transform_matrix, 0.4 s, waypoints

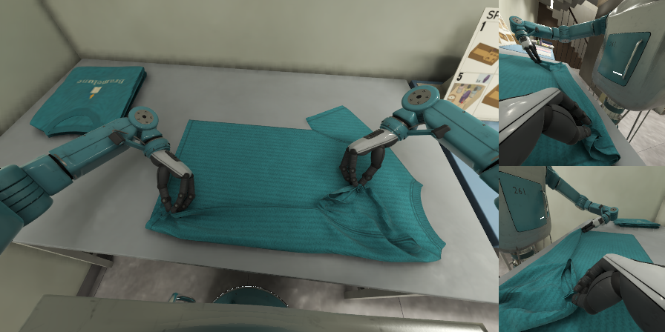R 439 -258 34, -64 4 -77, 9 100 -2, 3, tips 14 37 123, 19 53 125, 4 56 125. L 346 199 30, -85 5 -53, 6 100 0, 2, tips 13 -40 124, 21 -55 125, 3 -59 125. Base. Head 3 56. Camera 162 4 494, 56 3 -83, 5 -100 0
right matrix: -0.764 0.090 -0.639 0.439 0.083 0.996 0.041 -0.258 0.640 -0.022 -0.768 0.034; gripper: 0.003; thumb: 0.014 0.037 0.123; index: 0.019 0.053 0.125; middle: 0.004 0.056 0.125
left matrix: -0.529 0.060 -0.846 0.346 0.030 0.998 0.052 0.199 0.848 0.002 -0.530 0.030; gripper: 0.002; thumb: 0.013 -0.040 0.124; index: 0.021 -0.055 0.125; middle: 0.003 -0.059 0.125
base: 0.000 0.000 0.000
head: 0.055 0.978

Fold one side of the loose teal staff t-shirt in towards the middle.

right gripper: 0.043; thumb: 0.015 0.018 0.124; index: 0.021 0.075 0.125; middle: 0.004 0.076 0.125
left gripper: 0.043; thumb: 0.015 -0.018 0.125; index: 0.021 -0.076 0.125; middle: 0.004 -0.076 0.125
head: 0.057 0.977
